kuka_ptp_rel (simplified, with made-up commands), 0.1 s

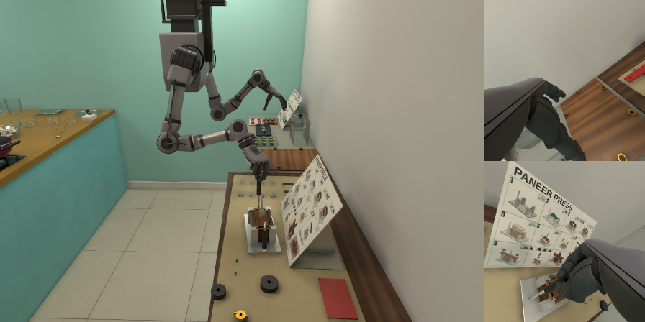R joints -19 12 123 -20 -76 44, 358 -392 213, 1 -10 -99, 78 -62 7, 8, tips 15 33 124, 21 55 125, 5 58 125, -12 43 56, -28 40 51. L joints 7 3 131 3 -101 2, 450 280 335, 0 0 -100, -100 0 0, 96, tips 15 12 123, 26 -105 124, 5 -106 125, -16 -106 122, -40 -102 103. Torso joints 683. Base. Camera 332 -1490 788, -4 91 -41, 100 5 0

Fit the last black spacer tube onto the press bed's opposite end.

R: GRIP(0.0)
